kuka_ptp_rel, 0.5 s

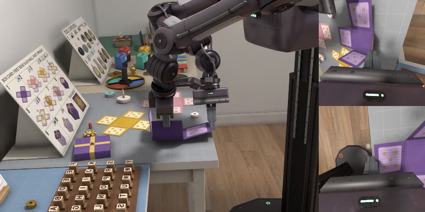R joints 68 28 -96 116 -65 -28 105, 335 21 37, 10 28 -95, 90 -42 -4, 0. L joints 101 22 -123 86 -46 29 -46, 500 32 93, -16 -35 -92, 40 83 -39, 0. Torso joints 741. Base. Camera 916 1004 568, -35 -86 -37, -91 40 -6

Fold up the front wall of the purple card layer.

R: PTP_REL {A1 4.03, A2 0.95, A3 2.98, A4 2.11, A5 -4.86, A6 2.72, A7 3.41}
L: PTP_REL {A1 -1.63, A2 -0.48, A3 -0.51, A4 -1.06, A5 0.91, A6 -0.76, A7 -0.59}
L: GRIP(0.0)
